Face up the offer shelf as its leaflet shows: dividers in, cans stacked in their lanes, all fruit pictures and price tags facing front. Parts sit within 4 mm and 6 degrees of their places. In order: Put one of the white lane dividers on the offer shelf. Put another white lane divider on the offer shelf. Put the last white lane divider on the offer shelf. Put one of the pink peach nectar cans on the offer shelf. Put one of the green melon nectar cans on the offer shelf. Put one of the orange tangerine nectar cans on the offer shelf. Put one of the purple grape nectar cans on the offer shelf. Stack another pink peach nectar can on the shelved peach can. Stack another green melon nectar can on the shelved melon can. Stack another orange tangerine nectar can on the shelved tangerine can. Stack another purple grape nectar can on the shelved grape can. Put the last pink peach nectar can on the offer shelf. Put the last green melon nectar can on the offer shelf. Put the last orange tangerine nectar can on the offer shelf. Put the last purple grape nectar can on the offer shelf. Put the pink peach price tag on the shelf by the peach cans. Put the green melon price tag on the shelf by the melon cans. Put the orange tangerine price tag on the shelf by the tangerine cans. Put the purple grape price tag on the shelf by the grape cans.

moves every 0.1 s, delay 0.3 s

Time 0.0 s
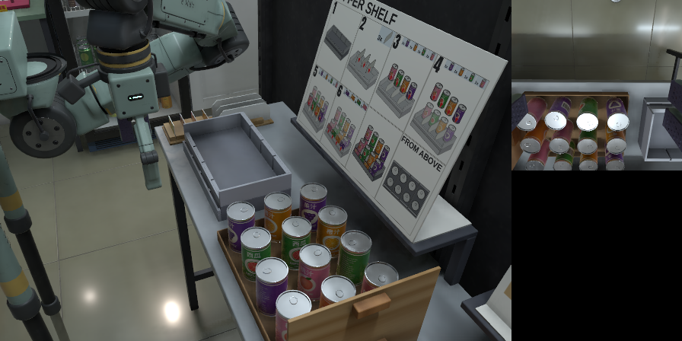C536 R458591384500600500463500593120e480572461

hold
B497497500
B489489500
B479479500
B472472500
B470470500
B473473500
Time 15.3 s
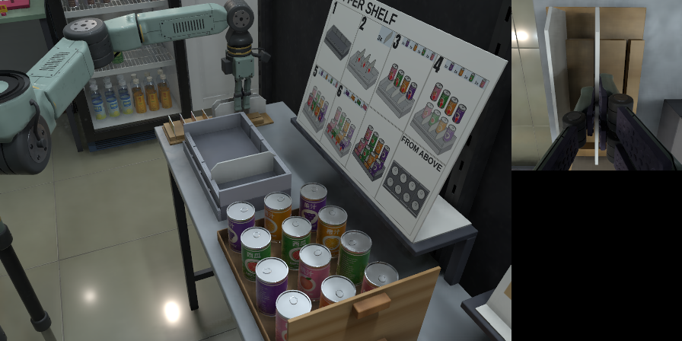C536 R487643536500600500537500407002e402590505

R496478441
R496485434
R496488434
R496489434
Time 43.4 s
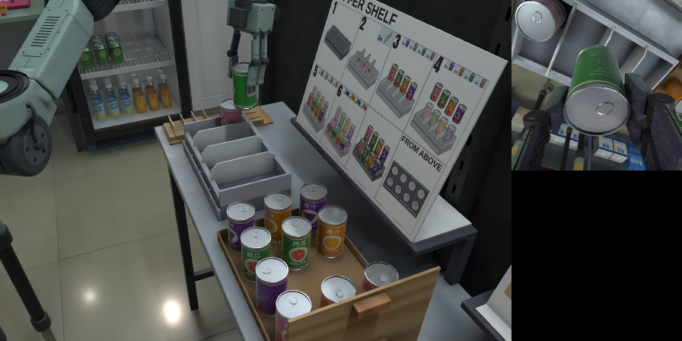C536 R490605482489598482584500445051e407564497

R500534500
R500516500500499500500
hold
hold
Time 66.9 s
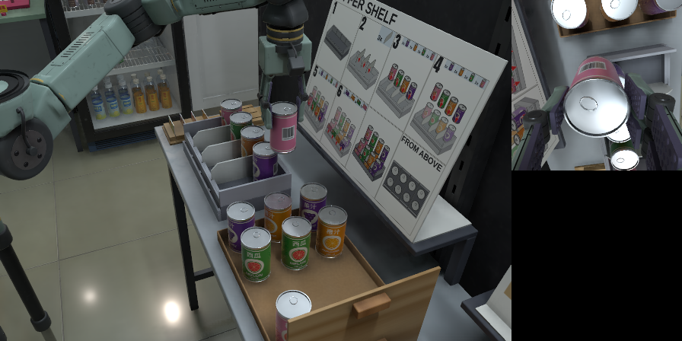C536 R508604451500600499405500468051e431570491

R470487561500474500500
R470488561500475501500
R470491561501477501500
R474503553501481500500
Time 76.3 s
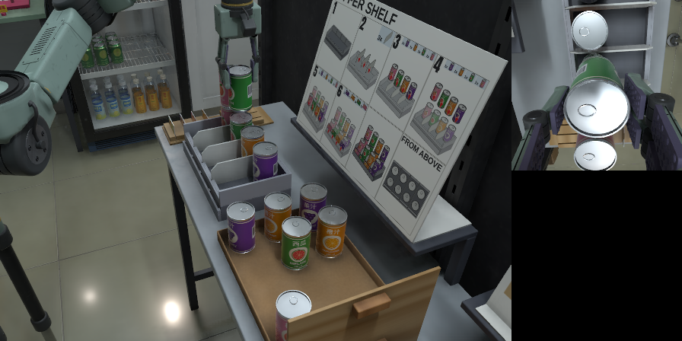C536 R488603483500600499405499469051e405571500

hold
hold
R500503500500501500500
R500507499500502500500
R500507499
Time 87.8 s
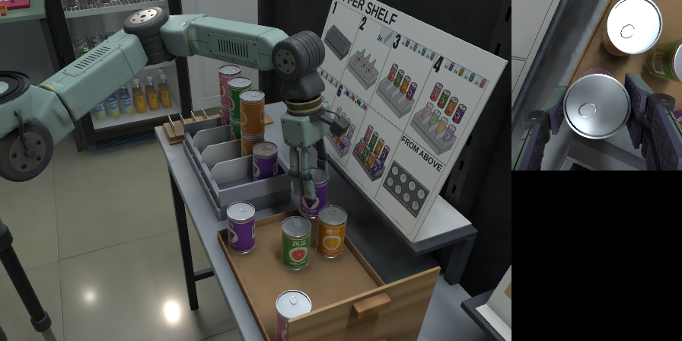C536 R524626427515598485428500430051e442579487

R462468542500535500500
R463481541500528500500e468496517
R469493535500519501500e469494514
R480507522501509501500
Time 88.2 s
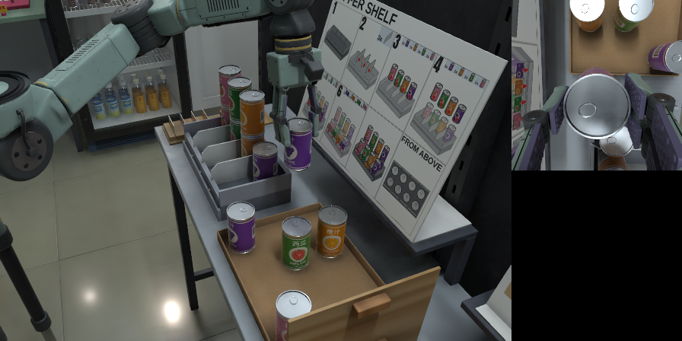C536 R513606439506598480404500473051e433577492

R491516510
R498514503
hold
hold
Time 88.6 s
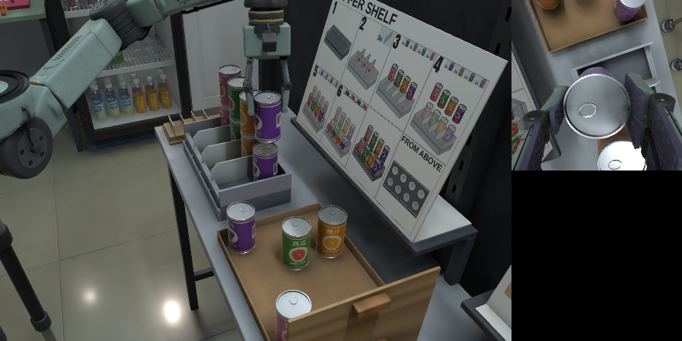C536 R502605451501598479400500496051e424577497

hold
R500504500
R500507499
R500508499
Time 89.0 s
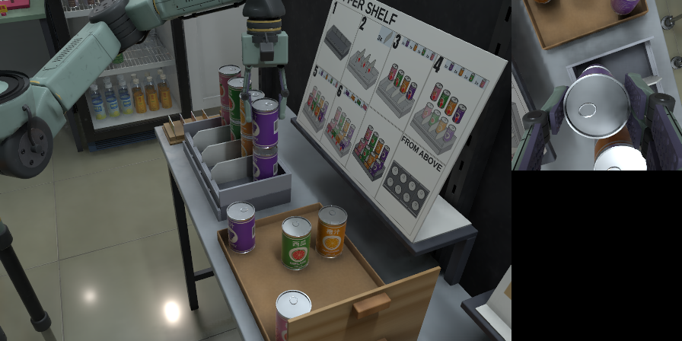C536 R502607451501598480400500496051e423578497

R500505500
R500503500
R500501500500501500514
R500501500500501500512
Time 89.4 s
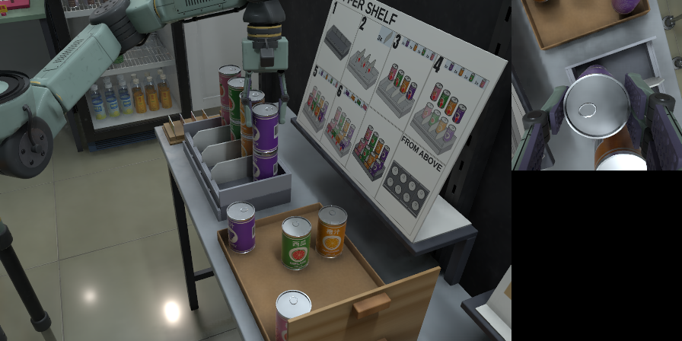C536 R502610451501598479400500496051e423579498

hold
hold
hold
hold
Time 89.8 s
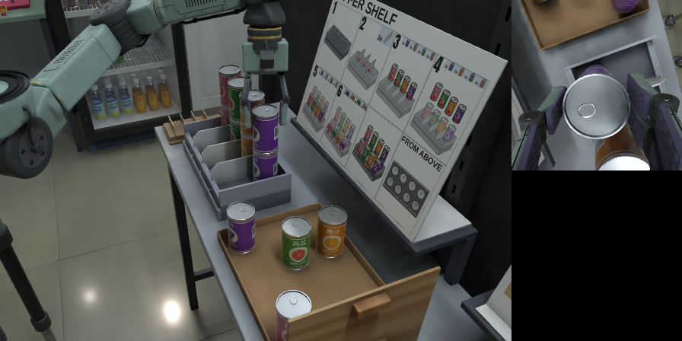C536 R502611451501598479400500497063e423580498

R500485500
R500472499500499500500
R501469491499494500500
R501478481499487500500
R504491464499478500500
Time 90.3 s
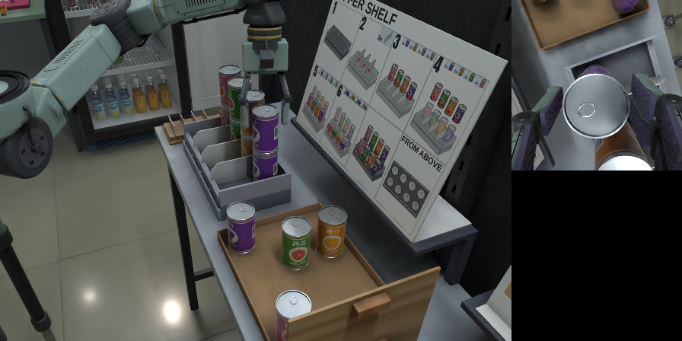C536 R502607451501598479400500496064e424577497

R505504450499470500500
R505514442498464499500e510492492
R505518441497460498500e518503492
R506520441497456498500e523501488
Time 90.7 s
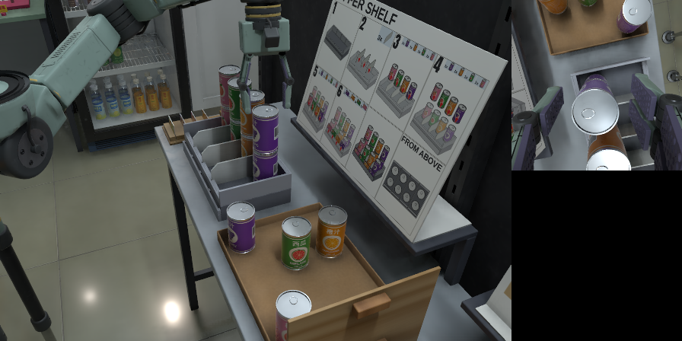C536 R503600440506598479404500473064e426570493

R506520440497455498500e527494481
R505519442498455497500e533493475
R505519443498455497500e544503468
R505519444499456497500e554513459
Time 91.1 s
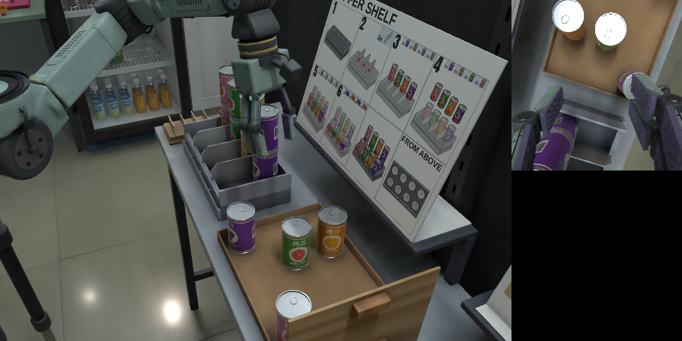C536 R506607416519597484435500424064e435568488

R505520442499455497500e554507447
R505520440500455497500e549497436
R505520440501457497500e545501430
R504520443501462497500e538504428
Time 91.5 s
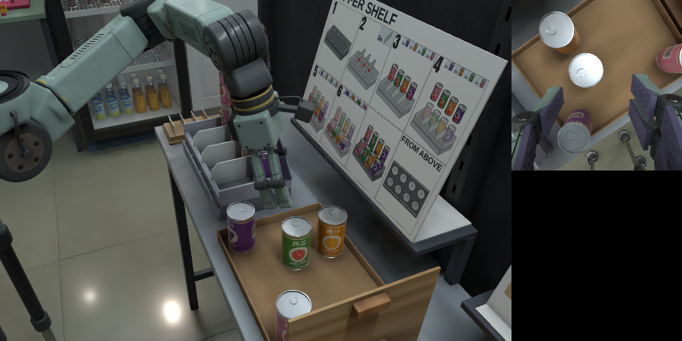C536 R509616390529596501502500400064e455570471

R504522447501467497500e528504432
R503520460501475498500
R502518475500484498500
R501512489499491499500
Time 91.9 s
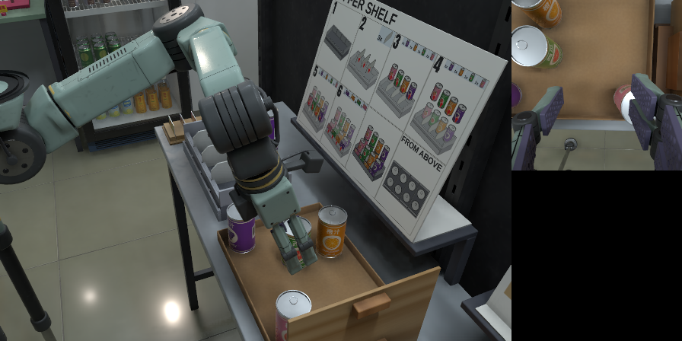C536 R511623368528595517550501413064e471571442

hold
R500500500
hold
R500501500500501500505
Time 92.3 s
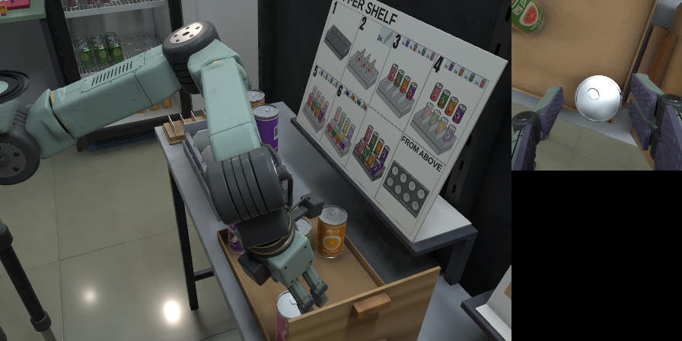C536 R511630359525594523567500426064e474572433

R500511499500505500500
R500522499500509500500
R500527500500507500500
R500523500
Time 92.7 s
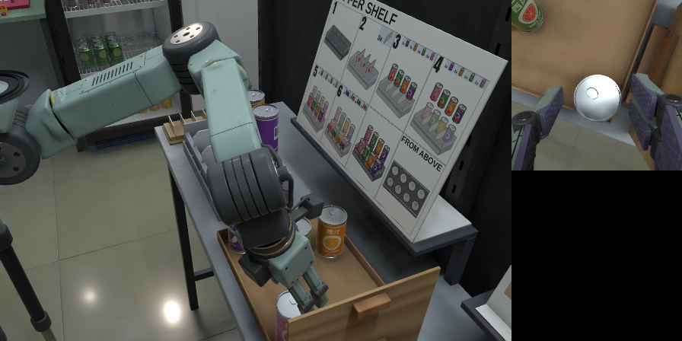C536 R511630359526594522566500425067e474573433

R500516500
R500508500500501500475
R500503500
R500501500500502500500
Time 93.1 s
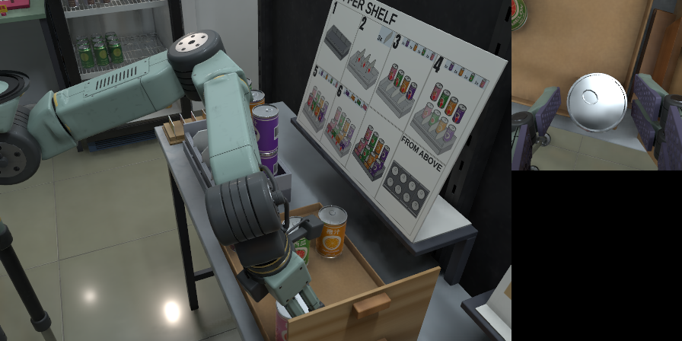C536 R511641359527594521560500420069e475577434

hold
R500500500
hold
hold
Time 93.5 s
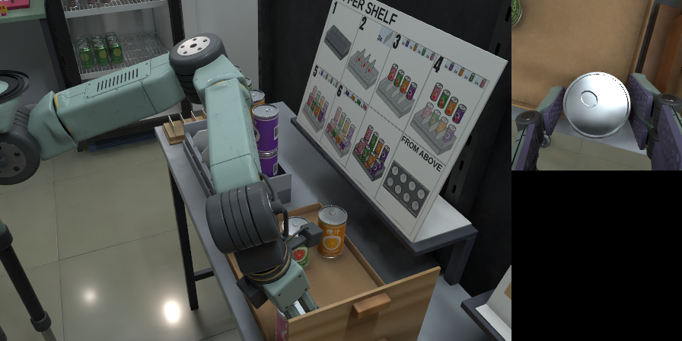C536 R511642359528594520558500419052e475578435

R500483500
R500467502500501500490
R497457510500503500500
R492461522500505500500
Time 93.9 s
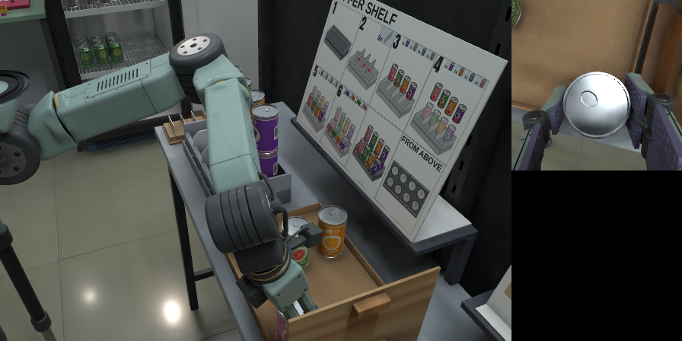C536 R511640359528594520558500419051e475577435

R487468539500508500500
R483477554500510500500e476494557
R480483562500511500500
R479487563501512501500
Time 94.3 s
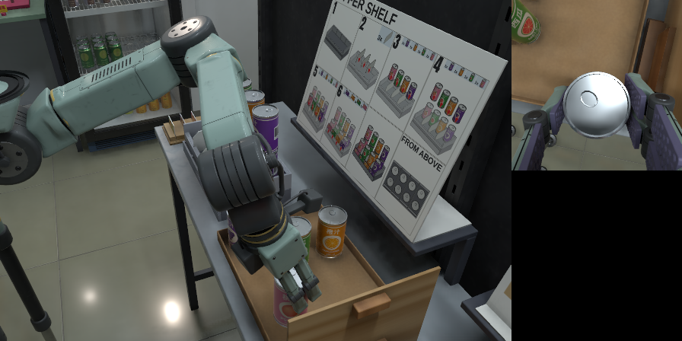C536 R509625365529594518554500416051e469569445

R479488563501513501500
R480487563501514501500e454515561
R479487565500514501500
R479488564501514501500
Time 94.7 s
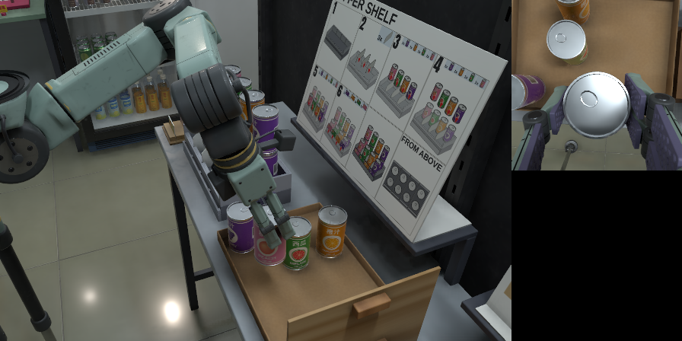C536 R500617393532594512536499407051e454570472

R480488564501515500500e438520546
R480487563500515500500e431515539
R479487565500515500500
R478487564501515500500e432520525
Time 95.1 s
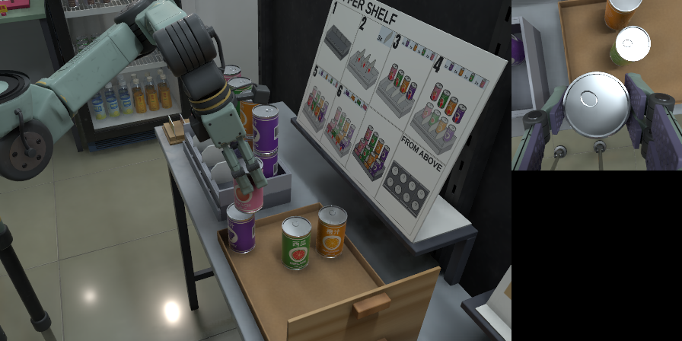C536 R492613416534594506519500402051e431579494

R479488562501515501500e436516517
R480487563500515501500e437511510
R480487565500515500500e442511505
R480487563500514500500e448507501
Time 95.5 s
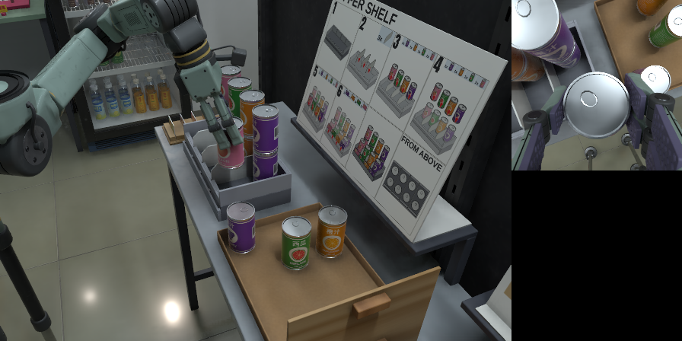C536 R483608443535594499497500400051e402586505

R479487563501514500500e455501497
R479489563501514500500e459494494
R481495559500512500500e464493493
R483503554500510500500e470494493
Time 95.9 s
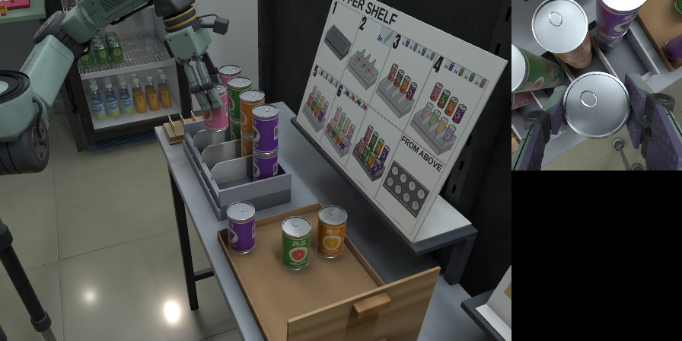C536 R474602469533594491475499403051e379590505

R488519536501509500500
R494535518501508500500
R499552504501508500500
R500558501500507500500
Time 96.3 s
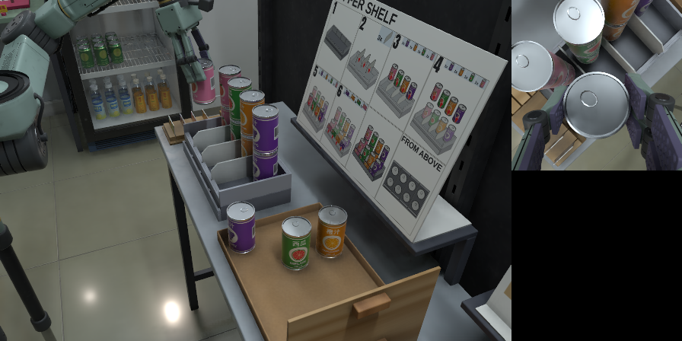C536 R466602492531594485459499409051e367589503

R500549499500505500500
R500535499
R500517499
hold
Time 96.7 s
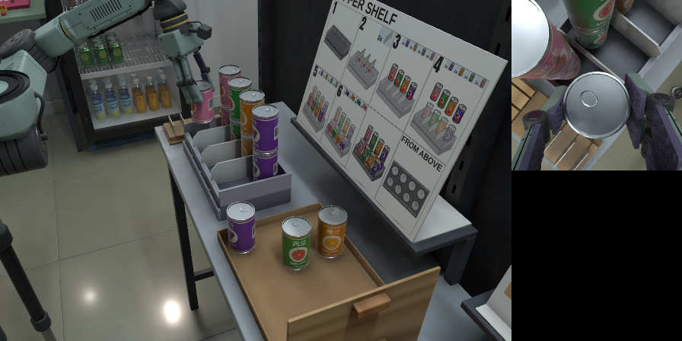C536 R465623495530594482450500414051e364604503

hold
R499499500
hold
R500503500500499500500
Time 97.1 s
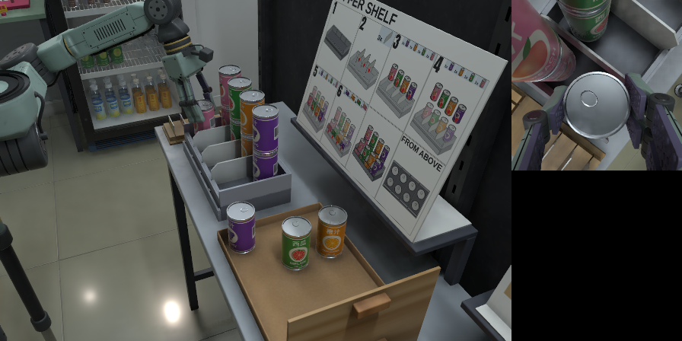C536 R465630494529594482449500414051e364606503

R500506499
R500507499500499500500
R500505500
R500503500
R500502500500500500514
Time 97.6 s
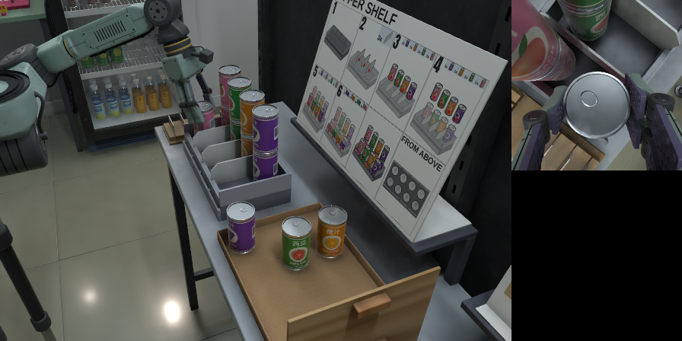C536 R465631494529594483450500414051e363607503

R500501500500500500511
hold
hold
hold
